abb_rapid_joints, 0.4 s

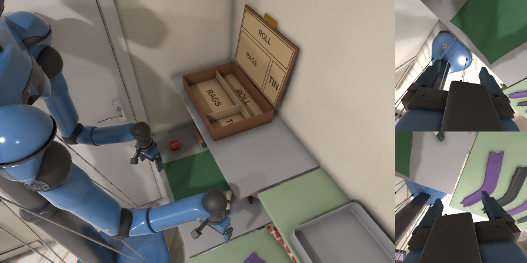R joints 17 6 106 0 -113 -50, 448 -325 214, 0 0 -100, 55 -84 0, 94. L joints -31 -14 121 0 -107 64, 307 81 178, 0 0 -100, 55 -84 0, 94. Torso joints 801. Base. Camera 303 -669 1196, 20 63 -75, 93 -36 -5
T_ROB_R: MoveAbsJ [16.5,6.4,106.2,0.0,-112.8,-49.6], vmax, fine, tool0;
T_ROB_R: g_MoveTo 94.0;
T_ROB_L: MoveAbsJ [-30.7,-13.7,120.6,-0.1,-107.0,63.9], vmax, fine, tool0;
T_ROB_L: g_MoveTo 94.0;
Set_torso [801.0];
Set_base [0.0,0.0,0.0];

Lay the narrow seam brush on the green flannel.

T_ROB_R: MoveAbsJ [16.5,6.4,106.3,0.0,-112.9,-49.7], vmax, fine, tool0;
Set_torso [757.5];
Set_base [-0.1,0.0,0.0];
